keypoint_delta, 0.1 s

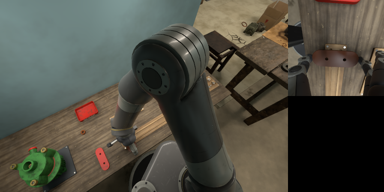R -93 817 173, -1 100 1, -54 -1 84, 141, tips 0 -85 177, 30 119 162, 0 80 179, -30 119 162. Base. Head 29 60. Camera 846, 0 87 50, 100 0 0

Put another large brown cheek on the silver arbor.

R500484500491501513508501488t500509502i500492506m500487502r500491507 B500500500
